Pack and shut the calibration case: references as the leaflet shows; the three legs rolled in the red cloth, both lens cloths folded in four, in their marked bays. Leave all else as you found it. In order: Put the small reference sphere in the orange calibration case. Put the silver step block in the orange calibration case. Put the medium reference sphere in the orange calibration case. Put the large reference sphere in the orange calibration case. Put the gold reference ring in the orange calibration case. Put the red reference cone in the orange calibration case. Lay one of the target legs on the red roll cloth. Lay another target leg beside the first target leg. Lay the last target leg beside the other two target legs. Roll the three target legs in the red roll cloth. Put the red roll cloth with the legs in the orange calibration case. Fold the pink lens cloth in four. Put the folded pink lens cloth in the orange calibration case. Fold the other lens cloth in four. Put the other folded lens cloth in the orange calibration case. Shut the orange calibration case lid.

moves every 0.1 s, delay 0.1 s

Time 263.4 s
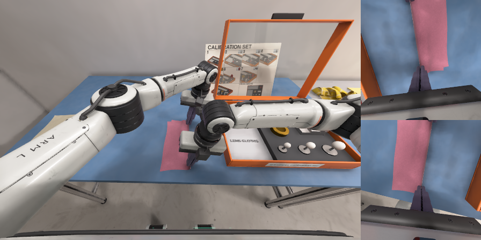C547 R510615299482598501598518499002e597546295 L511616351482598500402482502002e470543298 E500548

hold
hold
R498496499 L497495500501500499500
R495491499499500499500 L494490500
R491485500499500498500 L491485501500500498500
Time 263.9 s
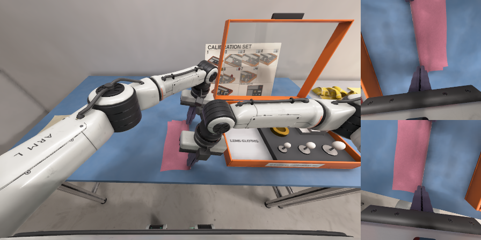C547 R510614299483598501598517499002e597546295 L510614351483599501402483502002e468542299 E500548

R489481500500500498500 L490482501499499497500
R486479500500500497500 L486479501500499497500
R482479500500500497500 L482479500500500497500
R480480500499500497500 L480479501500500497500e469487506
R479481500499500497500 L479480501499500497500
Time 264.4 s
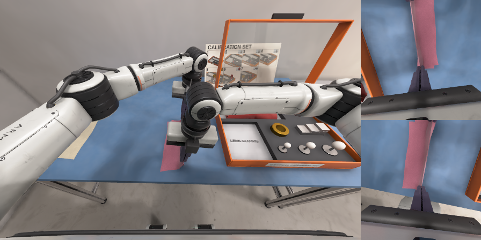C547 R502604299488599501599512499002e587540300 L503604351488599501401488502002e454538303 E500548

R479481500500500497500 L478481500499500497500
R478481500500500497500 L477481501500500497500
R477483499500500497500 L477482501500500497500
R476484500500500497500 L477484500500500497500
R475486500500500497500 L476485501500500496500
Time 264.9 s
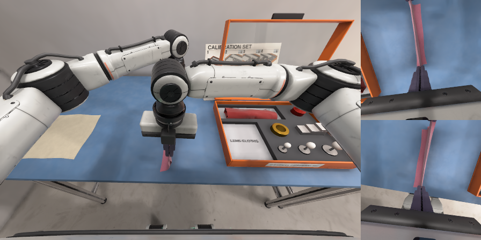C547 R490594299494600500600506498002e571534304 L491594351494600500400494502002e438533304 E500548

R475487500500500497500 L475486501500500496500
R477488500500500497500 L476487501499500497500
R479490499500500498500 L479489501500500498500
R484493499500500499500 L484492500
R488495500 L488494500500500499500
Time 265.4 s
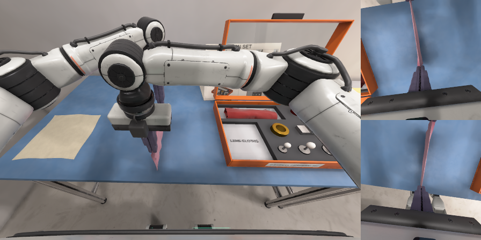C547 R478588299500600500600500498002e554528304 L479588351499600500400499502002e424532302 E500548

R493497500 L494497501
L497499501
hold
hold
hold
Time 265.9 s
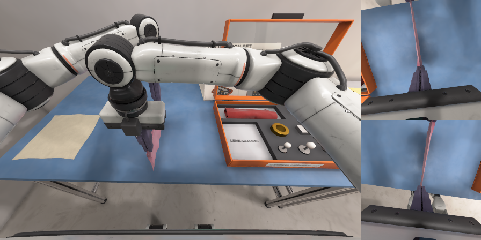C547 R476586299500600500600500498002e550527303 L477587351500600500400500502002e421531302 E500548

hold
hold
hold
hold
hold
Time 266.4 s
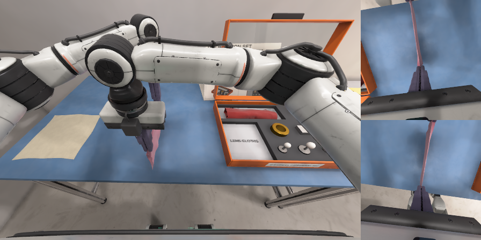C547 R476586299500600500600500498002e550527303 L477587351500600500400500502002e421531302 E500548

hold
hold
hold
hold
hold
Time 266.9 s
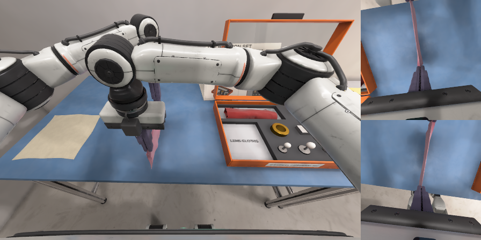C547 R476586299500600500600500498002e550527303 L477587351500600500400500502002e421531302 E500548

hold
hold
hold
hold
hold
R506500499 L506499500
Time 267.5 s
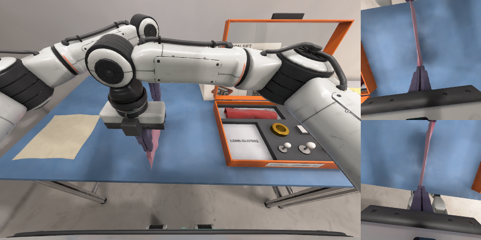C547 R476586299500600500600500498002e550527303 L477587351500600500400500502002e421531302 E500548

R512500499 L512499500
R519500499e518498502 L519499500e515495503
R525500500e522496501 L525499500
R529499500e529500501 L529499501
R532499499e531503500 L532499500
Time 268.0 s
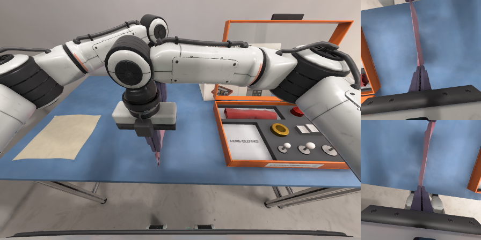C547 R483587299499600501600501498002e559527304 L484587351500600499400500502002e428530303 E500548

R532499499e530500498 L533499500
R532500499e530502497 L532499500
R532500499e529504496 L532499500
R532501499499500499500e530502494 L532501500
R530501499 L529502500
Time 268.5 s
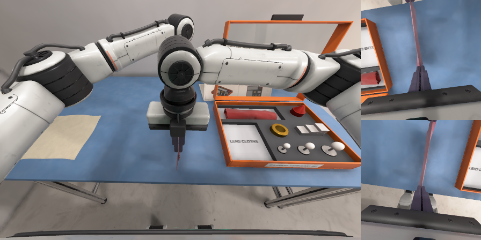C547 R501587299499600501600501498002e576529303 L502587351500600499400500502002e445530304 E500548

R527500499 L526500500
R520500499 L520500500
R514501499 L514500500
R507501500 L507500501
R502500500
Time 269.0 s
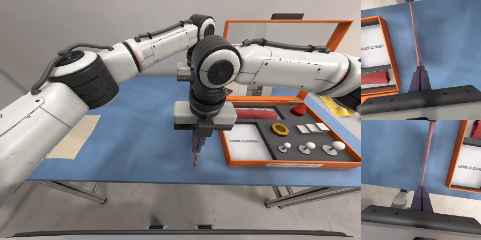C547 R514587298500600500600500498002e589529299 L515587350500600499400500502002e458529302 E500548

hold
hold
hold
hold
hold
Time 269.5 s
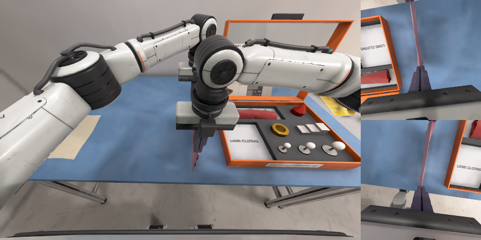C547 R515587299500600500600500498002e589529299 L515586351500600500400500502002e459529302 E500548

R498503500 L498503501
R495506500 L495506501
R491508500 L492508501
R488509499500500499500 L489510501500500499500
R486510499500500498500 L486510500500500498500
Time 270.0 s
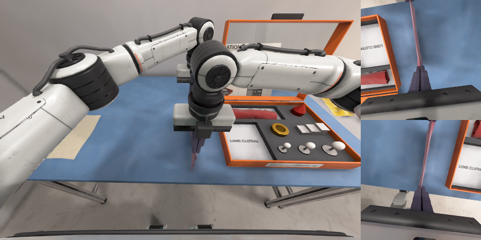C547 R513589299500600500600500498002e587530300 L513589351500600500400500502002e457530302 E500548

R483509500500500498500 L483509501500500498500
R481506500500500498500 L481506501500500498500
R481504500500500498500 L481504501500500498500
R481505500500500498500 L481504501500500497500e474503501
R481506500500500498500 L481506501500500497500e474503500
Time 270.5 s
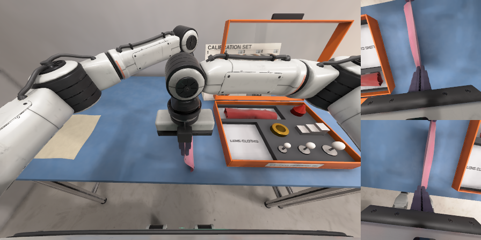C547 R504593299504600500600496498002e576531303 L505593351503600500400503502002e444534304 E500548

R482508499500500498500 L482509500500500498500
R483510499500500498500 L483511500500500498500
R483511500500500498500 L484511501500500498500
R483512500500500498500 L484511501500500497500
R484512500500500498500 L484512500
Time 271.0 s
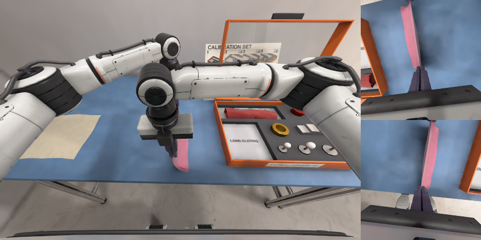C547 R494597299508600500600492499002e563533305 L495597351508600500400508502002e432537304 E500548

R485513500500500498500 L485513500500500498500
R486514499500500498500 L486514501500500497500
R486514499500500498500 L487514501500500497500
R486515500500500498500 L487514501500500497500
R487516500500500498500 L488515501
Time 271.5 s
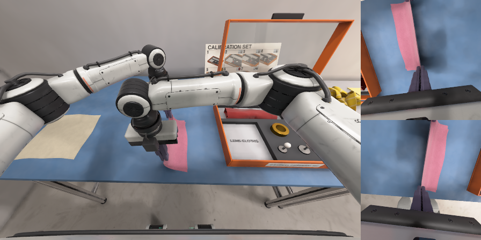C547 R487604299513599500599487498002e553536304 L487604351513599499401513502002e422542302 E500548

R487516499500500498500 L488515501500500498500
R487515499500500498500 L488515500500500498500
R488514500 L489514501501500498500
R489513500500500499500e486503496 L490512501501500498500
R491510499 L493509500
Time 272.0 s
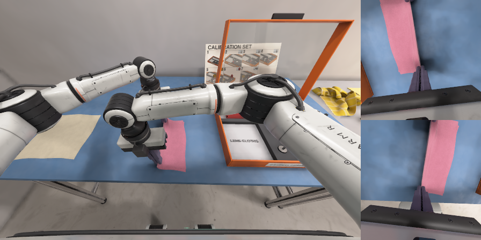C547 R480612299517599500599483498002e544540302 L481612351516599499401516502002e416547299 E500548

R493507499 L494506500
L497504501
hold
R499500499
hold
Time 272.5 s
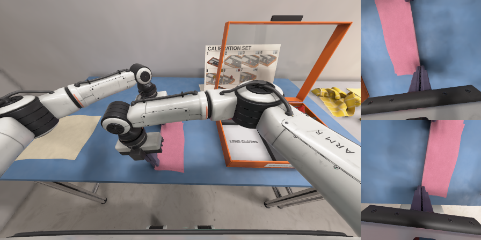C547 R477617299517599500598483498002e540542301 L478617351517598500402517502002e413550298 E500548

R499500499499500500512 L500499500500500500512
hold
R499500500500500500522 L499499501500499500522
R497499500500500501500 L497499501500499501500
R495499500500500502524 L495499501500500502524
R494499500500500503500 L494500500500500503500
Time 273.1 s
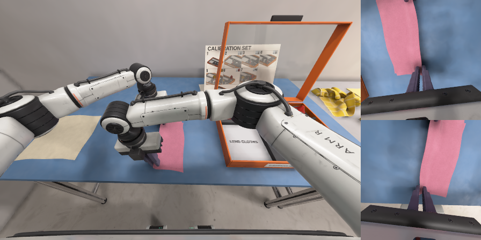C547 R476617299517599500599483499022e540542301 L477617351517599500401517501019e413549298 E500548

R495500500500500504500 L494500500500500504500
R496500500500500504500 L496500499500500504500
R497500500500500503500 L497500499500500503500
R495500501500500503500 L496500500500501503500
R493499501500500504500 L493499500500500504500
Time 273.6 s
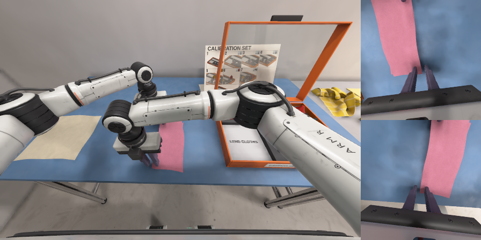C547 R474617299510599500599490499026e541543302 L475617351511599500401511501026e414548299 E500548

R493497500500500504500 L492498500500500505500
R493495500500500505503 L493495500500500505503
R494491500500500505500 L494490500500500505500
R497486500500500504504 L496486500500500504504
R500482500 L501483500
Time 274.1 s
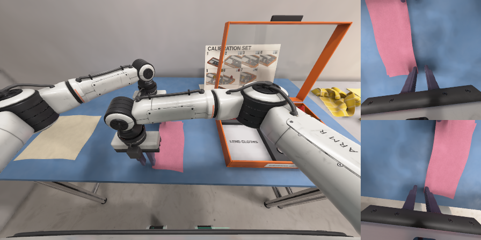C547 R470614299502600500600498499026e544543302 L471614351502600500400502501028e415546299 E500548

R503481500500500501500 L504481500500500501500
R503488500 L503488499
hold
R500500500 L500500500
hold
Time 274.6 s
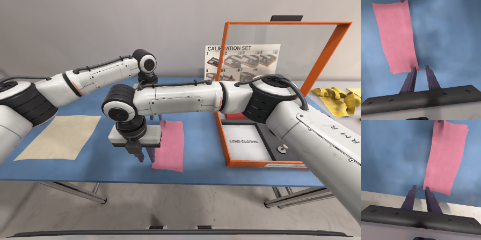C547 R471607299500600500600500499030e546540303 L472607351500600500400500502030e417542300 E500548

hold
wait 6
R504500501500497500500 L499499500500497500500
R508499502501494500500 L498498499500494500500
R513497503501490500500 L496497497500490500500
R517497504500487500503 L495497496499487500503
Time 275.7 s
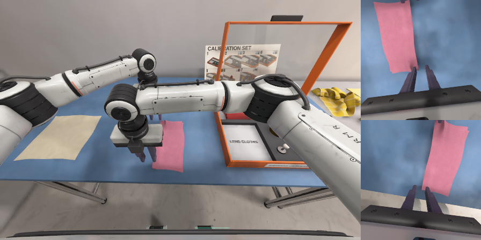C547 R472607300500600500600500503030e548540303 L471607351500600500400500497030e416542300 E500548

R520497504500485500500 L494497495499485500500
R521496505501484500504e520495502 L494497494499483500504
R521496506501483500500e522492502 L494497494499483499500
R521497507501482500500e522494502 L495497493499483499500e493497498
R520497509501483500500e522498500 L497497491498483499500
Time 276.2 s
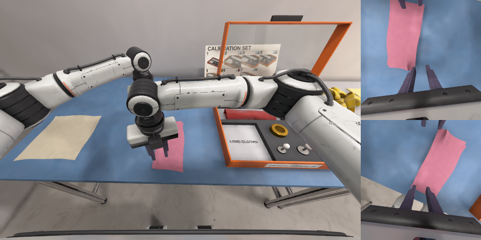C547 R483604302499600502595501532034e559537305 L468604348501600499405500468034e412542299 E500548

R519497509502483500500 L499496490498483499500
R519499509502483500500 L498500489498483499500
R518498511502483501500 L499498489498483499500
R516499511501483501500 L500499488498483499500
R514500511501483501500 L501500489498483499500
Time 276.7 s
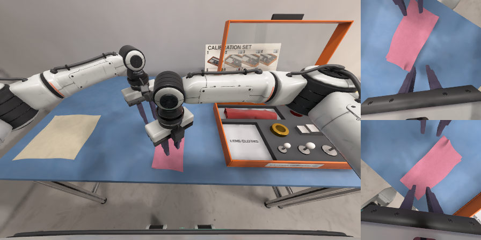C547 R494603307496600504579500561034e571536304 L467603343504600496421501439034e408542297 E500548

R512501512502483502500 L503501488498483498500
R510501513502483502500 L505501487498483498500e493500496
R509501512502483502500 L506502486498483498500
R508502512502483502500 L506502486498483497500
R507504512501483502500 L506503487498483498500
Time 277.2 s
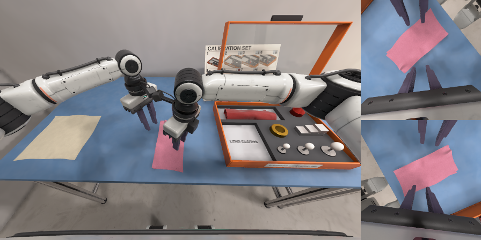C547 R500604314491599505555500584034e581538302 L469604336508600495445501416034e403544294 E500548

R504503513501483501500 L507503488499483498500
R502504512501483501500 L509505489499482499500
R500505511501483501500 L510505489499482499500
R499506511500483500500 L511506489499483500500
R498507510500483500500 L510507490500484500500
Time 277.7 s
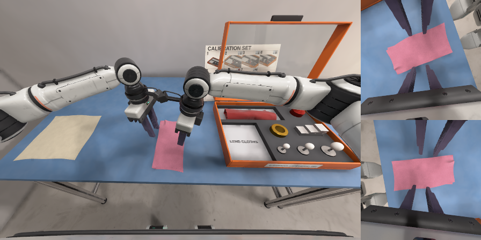C547 R502606321487599503524500597034e584540301 L473606329513599497476500403034e401546292 E500548

R497511508500486500500 L510511491500486500500
R497514506501490500500 L510514494500490500500
R497514504501494500500 L508514497500495500500
R498511501 L505511499
R499506500 L502506500
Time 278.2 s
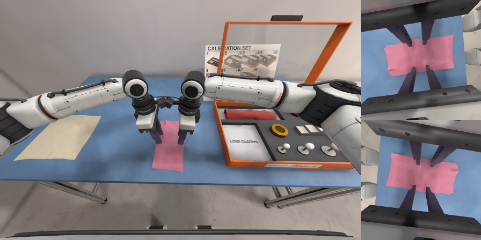C547 R501612324487599500501500600034e581543302 L479612325513599500498500400034e402550293 E500548

hold
hold
R500500500
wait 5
R500504500 L500504500
R500508501e498500500 L500508500e500500500
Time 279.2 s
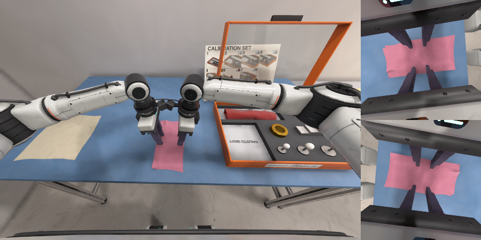C547 R500614325487599501501500600034e581544302 L479614325513599500498500400034e403551293 E500548

R500510501 L500510500
R500509500 L500509501
R500506499 L500506500
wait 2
R500501500500500500496 L500501500500500500496
R500502500
hold
